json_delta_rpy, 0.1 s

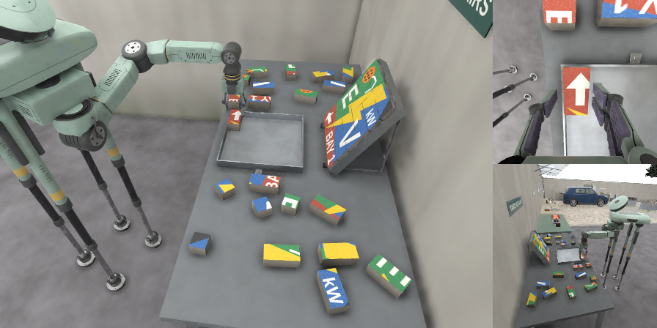R 505 500 79, 0 1 -100, 92 40 0, 61. Base. Camera 1130 -426 858, -37 60 -71, 86 51 -2

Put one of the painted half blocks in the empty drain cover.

{"arm": {"position": {"x": -13.7, "y": 20.3, "z": 2.7}, "rotation": {"roll": 0.0, "pitch": 0.0, "yaw": 0.8}}}
